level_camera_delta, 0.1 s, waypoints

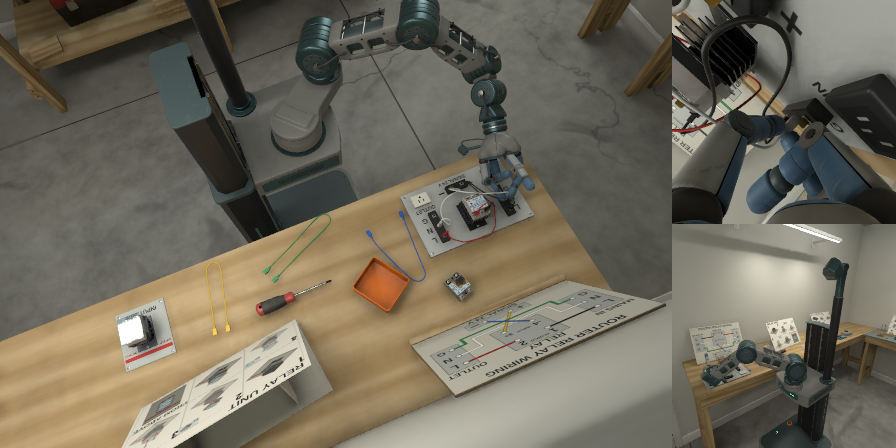R 366 1089 519, 17 46 -87, 97 6 22, 1, tips 0 -11 159, -24 0 99, 0 9 155, -126 0 136. Base. Camera 1996, -7 92 38, 100 7 0

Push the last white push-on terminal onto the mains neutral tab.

R500497500501500500499t500509495i500500500m500491495r500500500 B500500500
